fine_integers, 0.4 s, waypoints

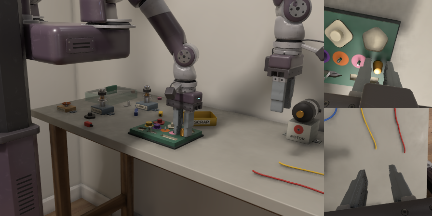R 297 -543 159, 0 0 -100, -100 2 0, 40. L 271 -275 34, 0 1 -100, -3 -100 -1, 26. Base. Camera -479 -793 356, 75 60 -27, 63 -78 2
29666,-54322,15852,21972,-22442,2,4003,27061,-27458,3396,-31353,469,19,2557,0,0,0

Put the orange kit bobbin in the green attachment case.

29657,-54334,15843,21969,-22440,6,4003,27663,-26566,7235,-31345,415,31,2557,-20,-9,0
